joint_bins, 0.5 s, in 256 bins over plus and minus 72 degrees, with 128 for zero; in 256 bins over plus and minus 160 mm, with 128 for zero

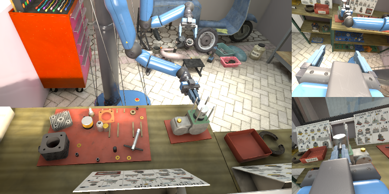R joints -16 12 66 -94 -71 102, 610 -283 163, 58 -81 0, -81 -58 0, 12. L joints 30 -6 126 63 -111 -68, 408 190 249, 33 -77 -54, -92 -39 0, 94. Torso joints 746. Base. Camera 587 -961 803, -24 65 -72, 90 43 8

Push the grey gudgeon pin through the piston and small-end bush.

130 129 127 127 130 128 1 128 128 128 128 128 128 255 128 128 128 128
